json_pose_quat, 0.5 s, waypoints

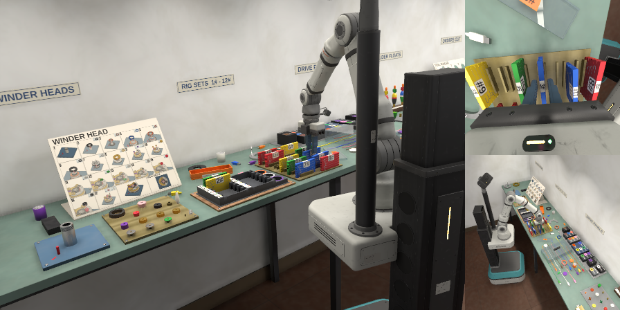R 487 10 55, 0 0 -100, -95 -30 0, 21. Base. Camera -875 728 509, 93 -25 -28, -29 -95 -8
{"arm": {"position": [0.487, 0.010, 0.055], "rotation": [0.001, -0.807, 0.590, 0.001], "gripper": 0.021}, "base": [0.000, 0.000, 0.000]}

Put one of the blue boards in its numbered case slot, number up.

{"arm": {"position": [0.488, 0.010, 0.048], "rotation": [0.001, -0.807, 0.591, 0.000], "gripper": 0.000}}
